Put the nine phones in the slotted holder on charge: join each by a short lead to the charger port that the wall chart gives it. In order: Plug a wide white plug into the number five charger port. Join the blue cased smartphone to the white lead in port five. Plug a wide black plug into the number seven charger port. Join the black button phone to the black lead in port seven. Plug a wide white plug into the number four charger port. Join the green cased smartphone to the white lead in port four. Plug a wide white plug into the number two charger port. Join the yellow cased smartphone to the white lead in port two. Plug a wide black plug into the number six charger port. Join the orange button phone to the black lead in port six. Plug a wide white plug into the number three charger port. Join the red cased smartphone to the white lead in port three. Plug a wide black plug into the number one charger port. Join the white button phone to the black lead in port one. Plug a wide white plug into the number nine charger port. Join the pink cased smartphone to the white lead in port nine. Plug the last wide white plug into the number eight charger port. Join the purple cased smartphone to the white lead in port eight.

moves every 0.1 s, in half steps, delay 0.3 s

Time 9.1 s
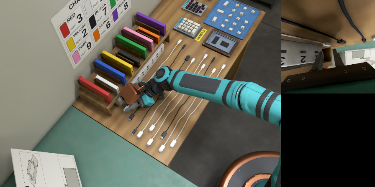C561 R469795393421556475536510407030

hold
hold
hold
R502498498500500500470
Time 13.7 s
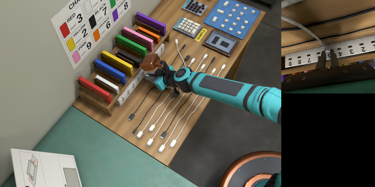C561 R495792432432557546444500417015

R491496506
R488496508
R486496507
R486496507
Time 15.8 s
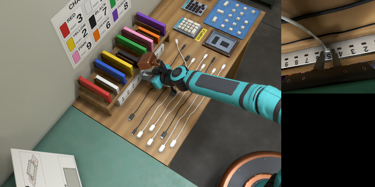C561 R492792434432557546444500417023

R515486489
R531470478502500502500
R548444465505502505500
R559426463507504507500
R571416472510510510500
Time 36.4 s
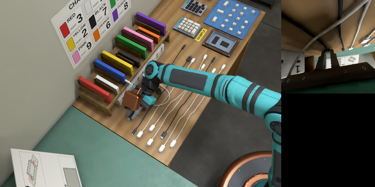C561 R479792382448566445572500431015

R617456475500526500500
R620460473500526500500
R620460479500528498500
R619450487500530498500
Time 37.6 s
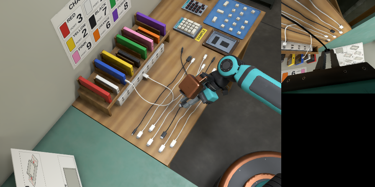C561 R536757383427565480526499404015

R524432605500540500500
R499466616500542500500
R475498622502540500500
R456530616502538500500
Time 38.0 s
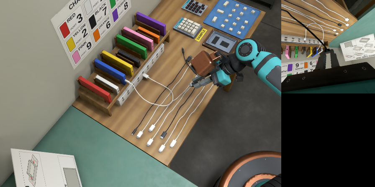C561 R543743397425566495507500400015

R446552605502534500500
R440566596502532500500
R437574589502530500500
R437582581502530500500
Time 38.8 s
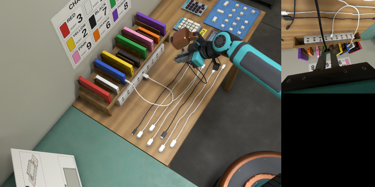C561 R524764435430566528462499408015

R451608533502526500500
R451590531502518500500
R451566531500510500500
R458542526500504500500
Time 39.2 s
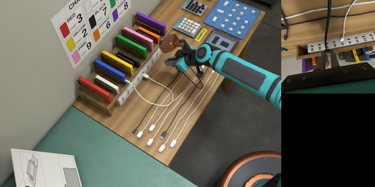C561 R516782442435566539448500415015

R468526518
R482510509
R493502503
hold
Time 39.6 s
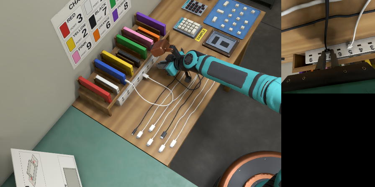C561 R508792447437566542444500417015

hold
hold
hold
hold
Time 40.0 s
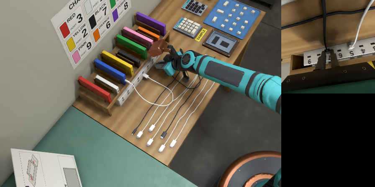C561 R507793448437565542444500417015

hold
hold
hold
hold
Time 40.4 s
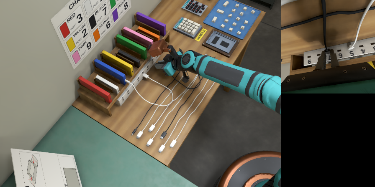C561 R507793448437565542444500417015

R496498501498500498500
R493498505495502495500
R491500506
R491498504
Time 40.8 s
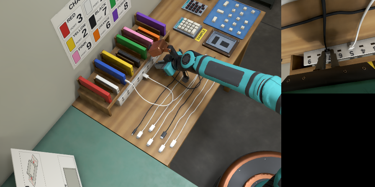C561 R507793448438566542444500417015

R491496504
R491496504
R491496506
R491496506
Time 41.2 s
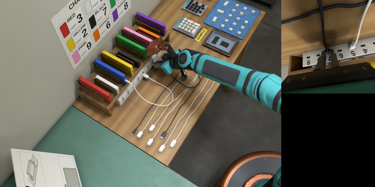C561 R505793450439568541443499418015

R489496506
R488498508
hold
hold
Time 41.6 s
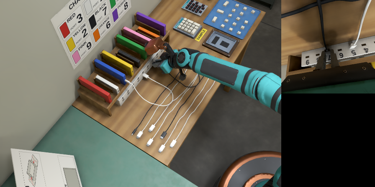C561 R504793450440569540443499418015

hold
R493496503
R491496504
hold
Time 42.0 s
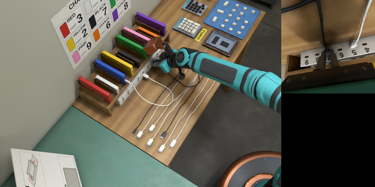C561 R503793451439568541444499417015

hold
R496496501
R500496498
R502496498
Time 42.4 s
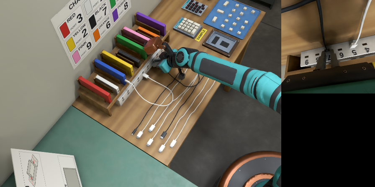C561 R503793451440569540444499417015

hold
hold
R500496498502500500514
R500496498502500500508
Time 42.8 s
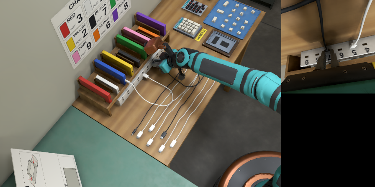C561 R503793451439568541443499418015

hold
hold
hold
hold
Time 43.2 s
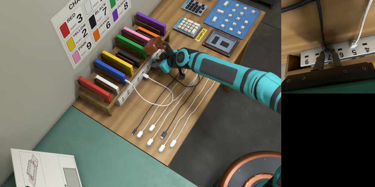C561 R503793451439568541443499418023

R519478486
R536456475
R552428464500502500500
R559414461500504500493
R569408469498514500500
R577408481498522498500
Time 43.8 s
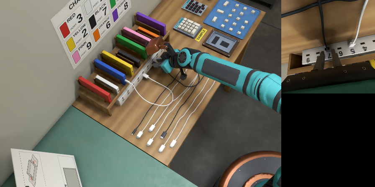C561 R507788448439568541443499418023

R580418498498532498500
R577432512498538498500
R571450524498542498500
R563462533498544498500
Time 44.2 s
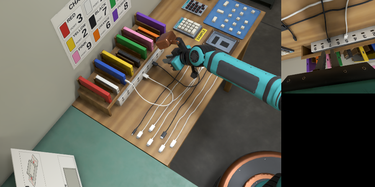C561 R520772443444568546436499423016

R551478543500544498500
R538492553500544498500
R521514566500544498500
R509536575498542498500
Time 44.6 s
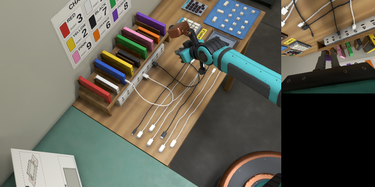C561 R533763448458570558418499442016

R500562569498536498500
R497576556500526498500
R495584536500516498500
R494580521502508498500
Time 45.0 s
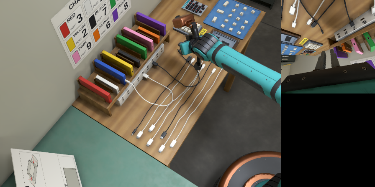C561 R537769462477571567405499469016

R496564511
R497542505500502500500
R500520502
hold
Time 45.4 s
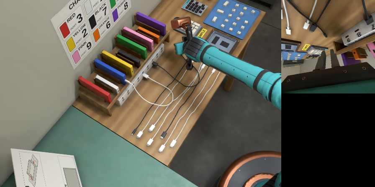C561 R536782467483571569403500476016

hold
hold
hold
hold
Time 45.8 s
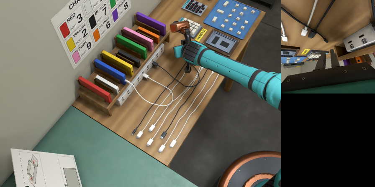C561 R535786468483571569403500476016

hold
R500508500500492500500
R499516504500484500500
R500526508502478500500
R502528511502476500500
R500532510502478500500
R500534510500482500500
R498530508500488500500
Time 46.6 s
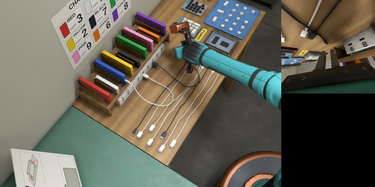C561 R535790469477571567406500467016

R499526504
R498516500
R500510500
hold
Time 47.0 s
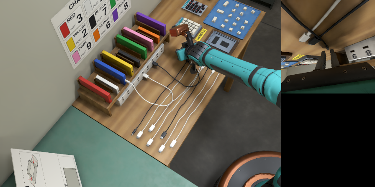C561 R535796471470571564410500457016

R500500498
hold
R501498496500500500484
hold
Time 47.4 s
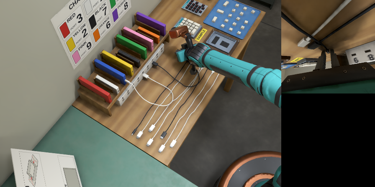C561 R535799471470570564410500457016

R500496498
hold
hold
hold
R508468489
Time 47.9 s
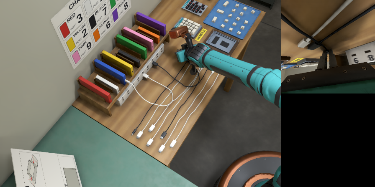C561 R535799471470571564410500457008

R514438480500498500500
R515410458500492500500
R510402439500486500500
R501404423500480500500
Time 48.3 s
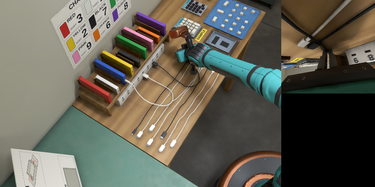C561 R536794470469571564410500457008

R495410413500476500500
R484420407500474500500
R473430403500472500500
R454446405500470502500
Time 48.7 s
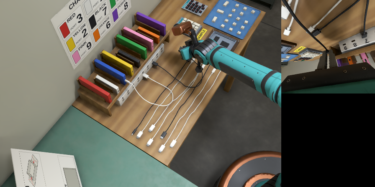C561 R537779459464571561414501449008

R433466409498468502500
R414492419498468502500
R402512431498470500500
R398524441500472500500
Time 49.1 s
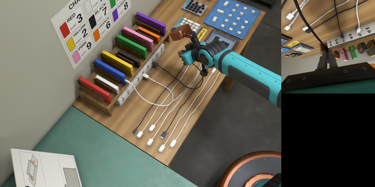C561 R531767442454570554425501434008

R398528451500476502500
R406526473500482502500
R417524497500488502500
R431520517
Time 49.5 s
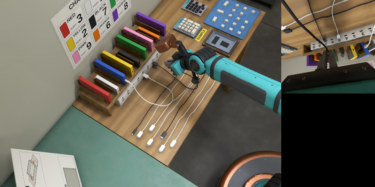C561 R513769430445571544438501422008

R446514526
R458508524
R470504518
R484502509500500500500
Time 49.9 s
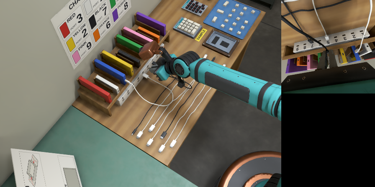C561 R498774430442571540444500417008

hold
hold
hold
hold
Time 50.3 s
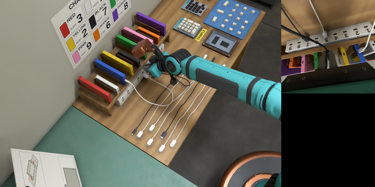C561 R493775433442571540444500417008

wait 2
R497498504
R495500505
R493500507
R493500505
R493498505
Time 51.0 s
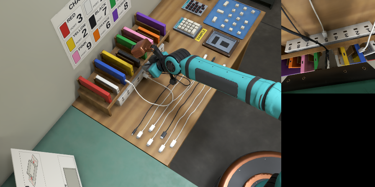C561 R492775434442571540444500417008

R491498506
R491496506
R489496506
R491496506
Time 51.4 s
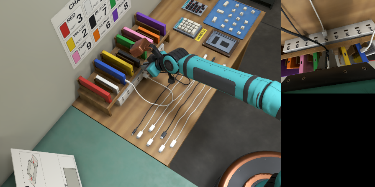C561 R491776436442571540444500417008

R488500508
hold
R493498505
hold
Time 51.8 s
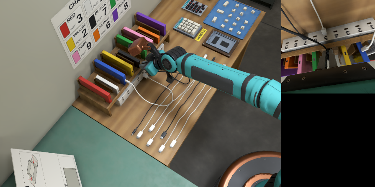C561 R490775436442571540444500417008

hold
hold
R495498503
R493498505
hold
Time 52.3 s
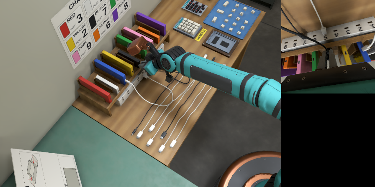C561 R489776437442571540444500417008

hold
R498498502
R500498498
R502498498
hold
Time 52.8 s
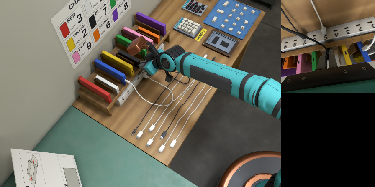C561 R489776437442571540444500417008

hold
R502498498500500500515
R500498498500500500508
hold
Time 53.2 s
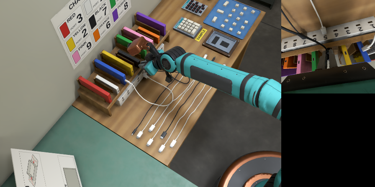C561 R489776437442571540444500417008

hold
hold
hold
hold
hold
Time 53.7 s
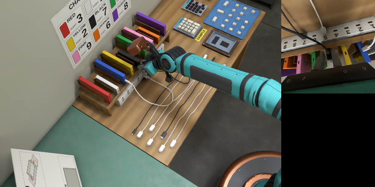C561 R489776437442571540444500417023

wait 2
R519476487
R538452475500498500500
R554424464502496500500
R558414457500490500506
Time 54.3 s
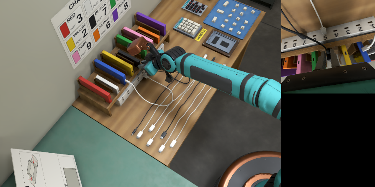C561 R490774436442571540444500417016

R551424447500480502500
R541442439500468502500
R527466436500460502500
R515484438500456502500
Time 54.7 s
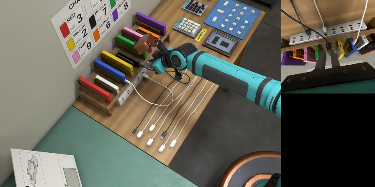C561 R500760427438570535451500413022

R508496442500456502500
R505504446498456502500
R503506445498456502500
R501508445498454502500
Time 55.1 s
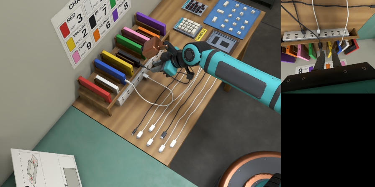C561 R503757416430569517476500403022

R501508445500454502500
R501510445500454502500
R499512445498456502500
R499512447498456502500
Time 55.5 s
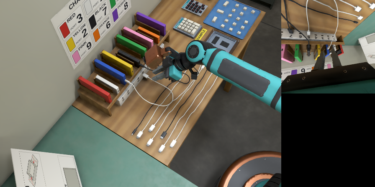C561 R503758408427569499501499400022

R497512446498456502500
R499512447498454502500
R497514446498454502500
R494516448498454502500
